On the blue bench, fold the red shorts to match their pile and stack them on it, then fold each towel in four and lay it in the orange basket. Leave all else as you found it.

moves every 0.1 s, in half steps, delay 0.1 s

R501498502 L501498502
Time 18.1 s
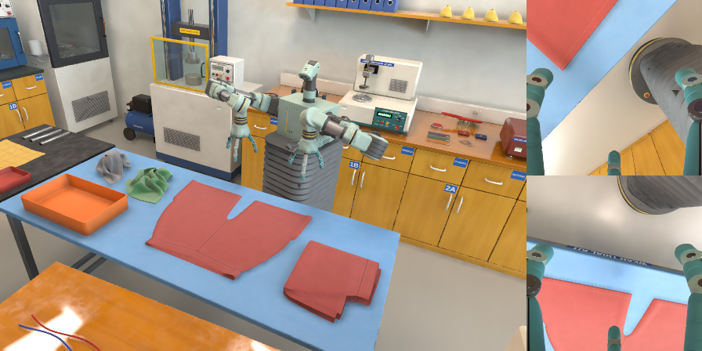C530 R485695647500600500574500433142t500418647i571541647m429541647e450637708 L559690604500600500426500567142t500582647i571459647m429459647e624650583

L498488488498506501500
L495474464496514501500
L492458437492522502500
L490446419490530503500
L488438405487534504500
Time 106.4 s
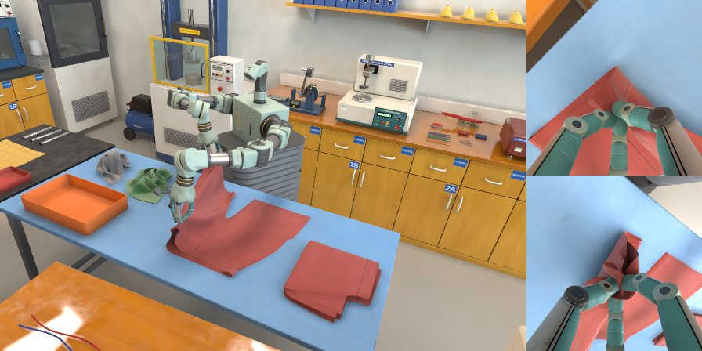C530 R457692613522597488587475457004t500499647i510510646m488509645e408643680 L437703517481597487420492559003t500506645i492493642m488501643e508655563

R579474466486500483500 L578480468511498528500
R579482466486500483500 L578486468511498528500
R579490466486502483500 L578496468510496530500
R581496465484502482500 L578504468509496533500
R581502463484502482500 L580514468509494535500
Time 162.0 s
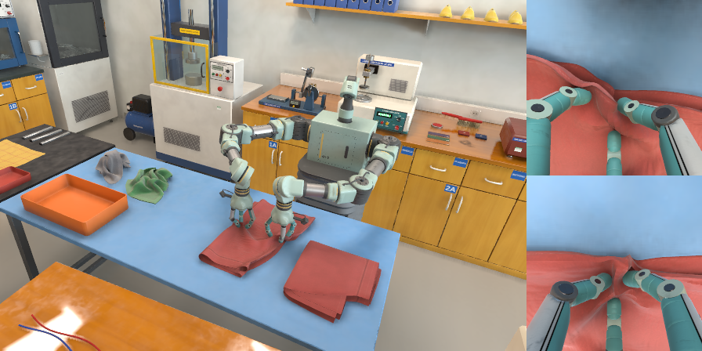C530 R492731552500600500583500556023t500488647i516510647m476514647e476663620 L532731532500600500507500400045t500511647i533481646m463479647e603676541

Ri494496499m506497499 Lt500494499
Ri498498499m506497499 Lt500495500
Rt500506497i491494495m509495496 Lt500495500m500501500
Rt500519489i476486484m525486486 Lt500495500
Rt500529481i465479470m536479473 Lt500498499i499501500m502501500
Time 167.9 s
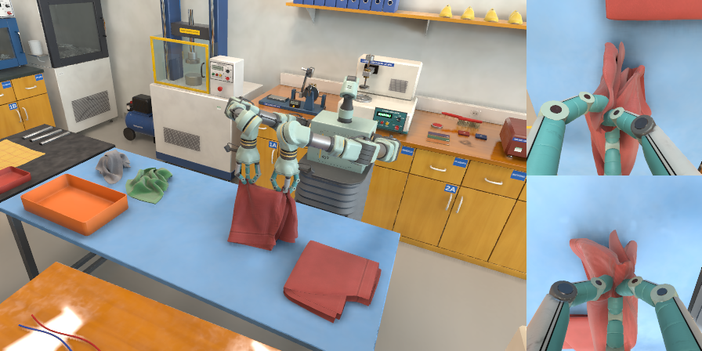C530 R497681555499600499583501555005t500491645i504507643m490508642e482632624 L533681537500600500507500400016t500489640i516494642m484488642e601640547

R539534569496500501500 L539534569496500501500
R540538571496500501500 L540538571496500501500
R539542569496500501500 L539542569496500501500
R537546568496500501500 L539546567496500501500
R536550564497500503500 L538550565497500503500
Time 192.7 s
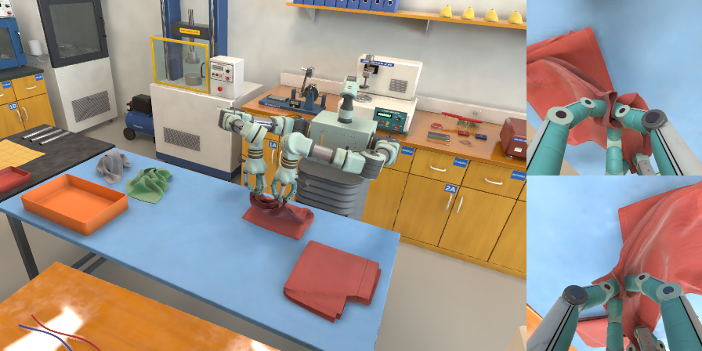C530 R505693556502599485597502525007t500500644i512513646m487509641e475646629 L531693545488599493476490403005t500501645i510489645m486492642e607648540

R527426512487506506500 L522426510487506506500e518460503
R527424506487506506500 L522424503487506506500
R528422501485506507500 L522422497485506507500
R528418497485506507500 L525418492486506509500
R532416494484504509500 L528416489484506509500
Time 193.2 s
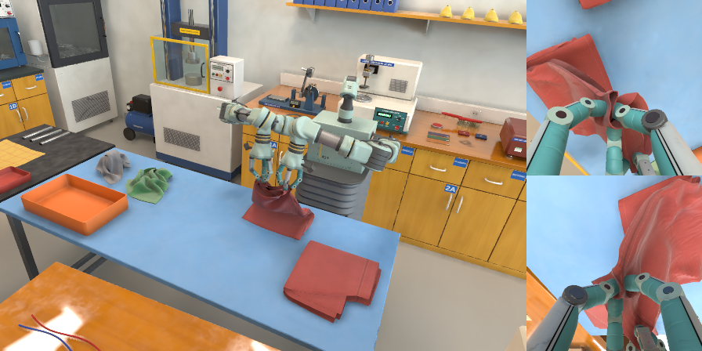C530 R510680558498597476597508521007t500500644i512513646m487509641e476639631 L534680546483597485473481406005t500501645i510489645m486492642e611639541

R535412493484504509500 L534414487484506509500
R539412489484506509500 L537412484484506507500
R542410488484506509500 L541410483484506507500
R544410486484506509500 L542410482484504509500
R546412485484506509500 L544410479484506509500
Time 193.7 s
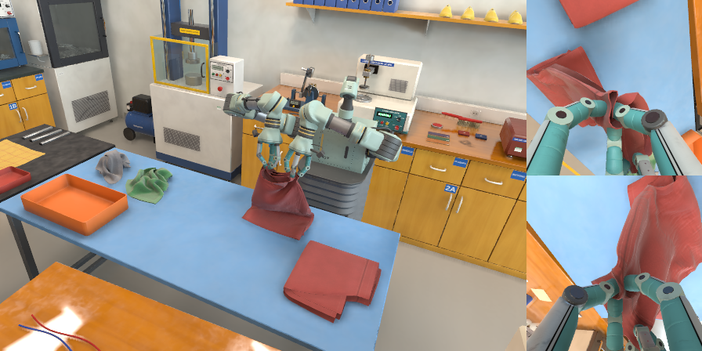C530 R516663556491594466597515517007t500500645i512513646m487509641e481629630 L540664543477594476471469409005t500501645i510489645m486492642e619629542

R548412484484506509500 L544412479484506509500
R547414483484506509500 L544412479484506509500
R547414483484506509500 L544416479484506509500
R544418481484506509500 L543418477486506509500
R544420479486506509500i463473465 L542420474488506508500
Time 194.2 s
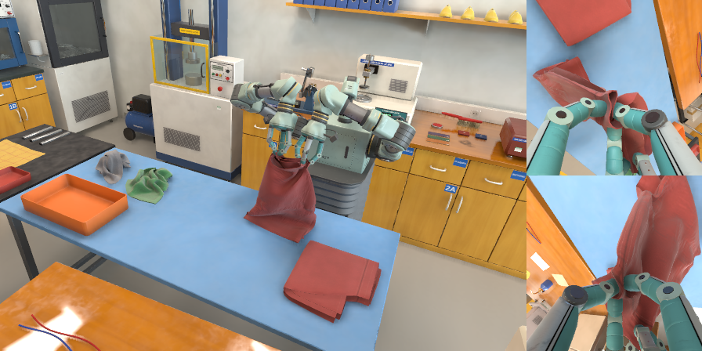C530 R524647553484589457597523511007t500500645i512512646m487509641e489618627 L548647538470590467470458414005t500501645i510489645m486492642e629619543

R543424477488506508500 L539422472488506508500
R541424476488506508500t500528477 L538424469488506508500
R539426472488508508500 L538426467488506508500
R539428471487508506500 L537426465490506508500
R538430469489506506500 L537430465490506508500
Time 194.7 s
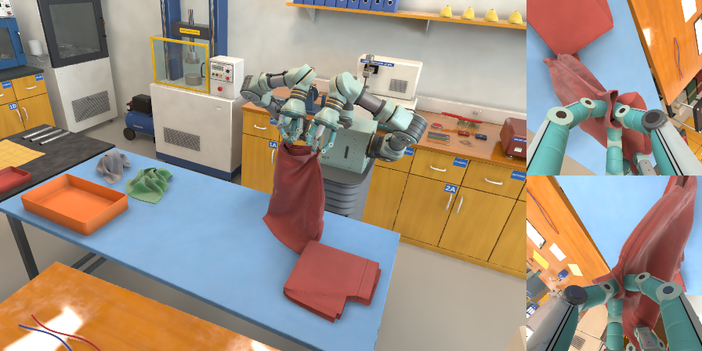C530 R531632548477584451596529505006t500500645i512512646m487509641e500608624 L555633532464585461468450419005t500501645i510489645m486492642e638613545

R538432469489506506500 L534430464490506508500e527488504
R536436467490506508500 L532436462489506506500
R536438467490506508500 L531436460489506506500
R533440466490506508500 L531440460489506506500
R534442468490506508500 L530442463490506508500
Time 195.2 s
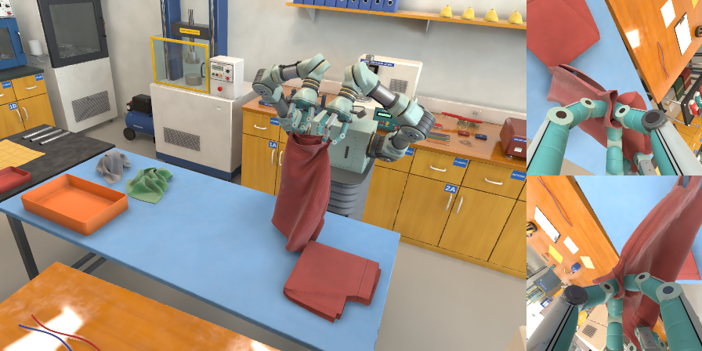C530 R538620541472580447595533498006t500500645i512512646m487509641e512601621 L561620525459581458467443424005t500501645i510489645m486492642e644610547

R532446469489506506500 L528446463492506507500
R530448469489506506500 L528448463492504507500
R528452470491504505500 L524452465491504505500
R524456471491504505500 L524458469491504505500
R517468482 L516468478
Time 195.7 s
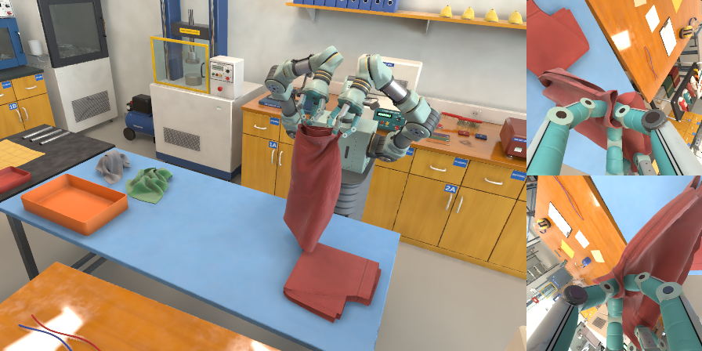C530 R544610534467575443593536493006t500500645i512512646m487509641e525597617 L566610517454576455467438429005t500501645i510489645m486493642e648608548

R510480491
hold
hold
hold
hold
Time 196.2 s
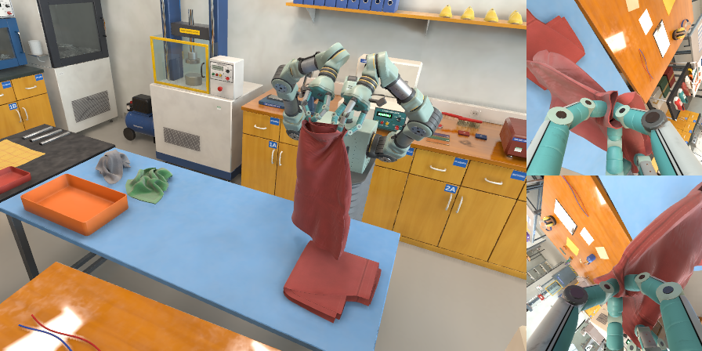C530 R546606531465573442592537491006t500500645i512512646m487509641e530596616 L568606513452574453467436431005t500501645i510489645m486493642e649607549

hold
hold
R499498504 L498496507
R498498507
L496496508
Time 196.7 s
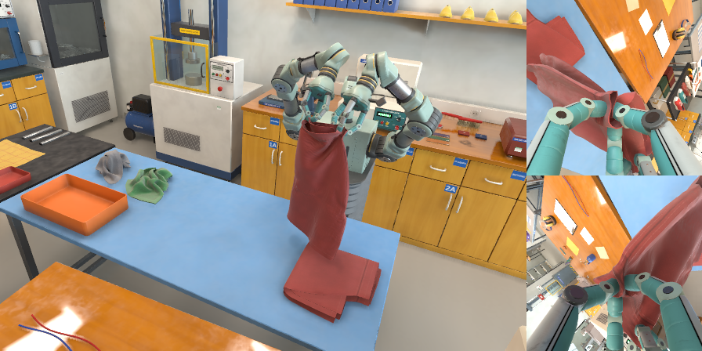C530 R546606531465573441592537491006t500500645i512512646m487509641e530596616 L568606514452574453467436431005t500501645i510489645m486493642e649607549

hold
hold
hold
hold
hold
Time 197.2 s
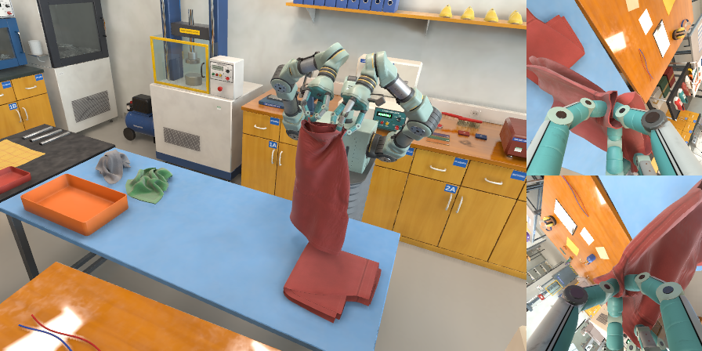C530 R546606531465573441592537491006t500500645i512512646m487509641e530596616 L568606514452574453467436431005t500501645i510489645m486493642e649607549

hold
hold
hold
B499502499
B498508497
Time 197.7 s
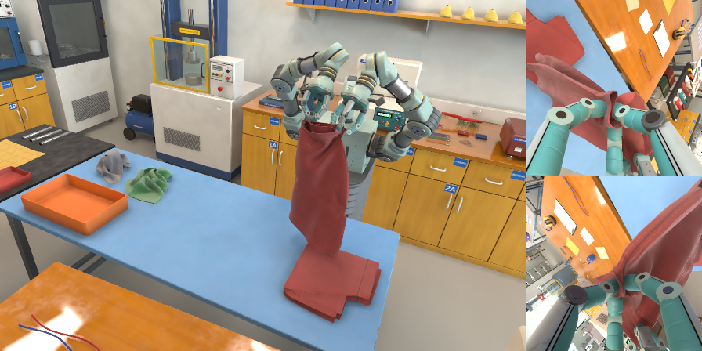C530 R546606531465573441592537491006t500500645i512512646m487509641e530596616 L568606514452574453467436431005t500501645i510489645m486493642e649607549

B495517492
R505496503 B492528487
B489538483
R513496500501500502500 B487547479
B485554476
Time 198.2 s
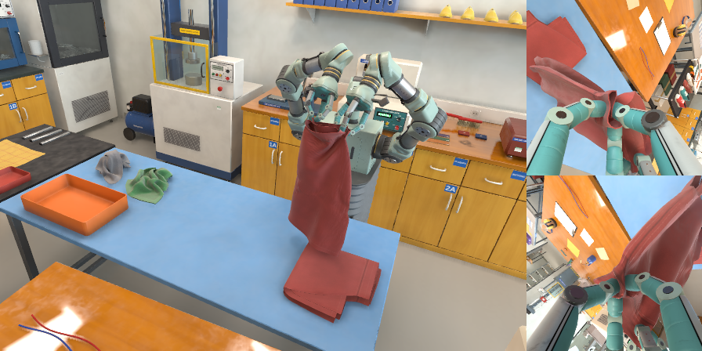C530 R551606532463573442592537488006t500500645i512512646m487509641e539595617 L572606514451575455465436432005t500501645i510489645m486493642e656607546

B483561472
R501498502 B482566470
B481569468
B481571468
B481571468
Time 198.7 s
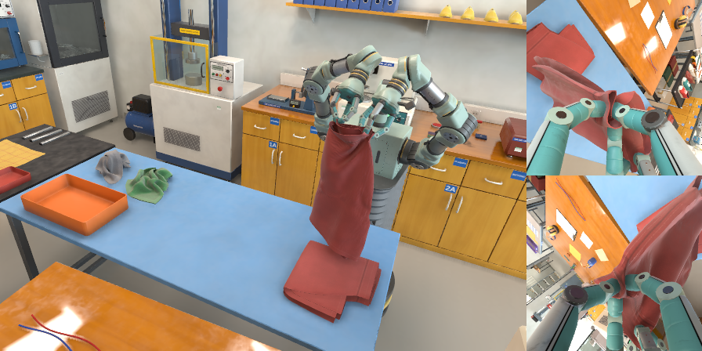C530 R571606531458573447590537480006t500500645i512512646m487509641e567596617 L591606511447574460459436436005t500501645i510489645m486493642e676607535

B481570468
B482567470
B483563472
B484557474
B486549477
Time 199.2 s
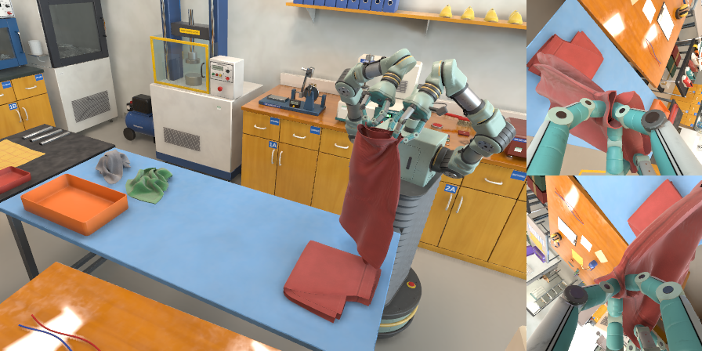C530 R594606527452573452588538470006t500500645i512512646m487509641e598596613 L611606505442574466452435440005t500501645i510489645m486493642e698607520

B488541481
B491532486
B494523490
B497512494
B499506496
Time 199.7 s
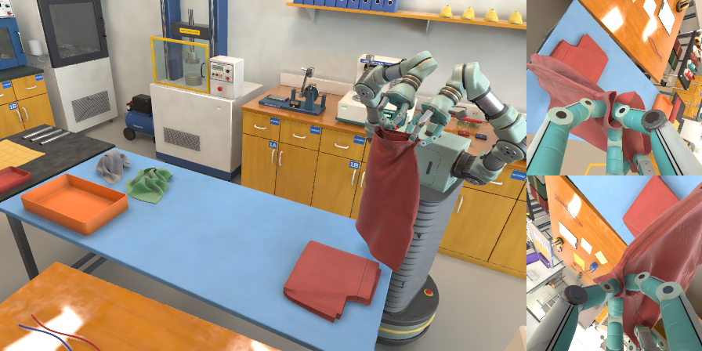C530 R606606524449573455586538465006t500500645i512512646m487509641e615596610 L622606501440574469449435443005t500501645i510489645m486493642e709607511

B499509492
B498519484
B497531474
B496541466
B496550459
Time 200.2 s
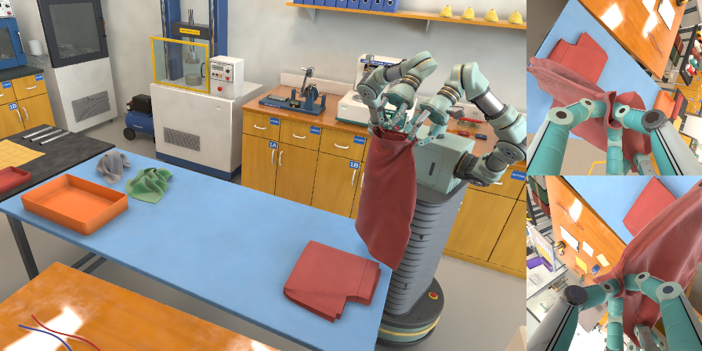C530 R606606525448573456584537461006t500500645i512512646m487509641e621596609 L620606502440575472446436446005t500501645i509489645m486493642e711607506

B496556454
B496562449
B496566445
B496569442
R504496501 B496570441
